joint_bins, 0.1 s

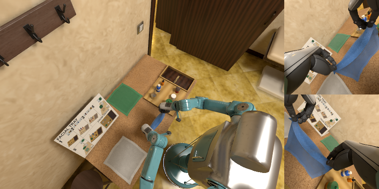R joints 44 13 -40 122 17 -112 41, 453 -79 242, -1 0 -100, 99 13 -1, 0, tips 17 41 123, 22 57 125, 4 57 125. L joints 76 41 -74 120 48 -81 59, 470 112 242, -1 0 -100, -96 29 1, 0, tips 17 -43 123, 22 -58 126, 3 -51 123. Torso joints 368. Base. Camera 384 325 1223, 25 -39 -89, -83 -55 1

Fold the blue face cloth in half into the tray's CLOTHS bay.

128 128 128 128 128 128 128 0 128 128 128 128 128 128 128 128 128 128 128 128 128 128 128 128 0 128 128 128 128 128 128 128 128 128 128 128 128 128
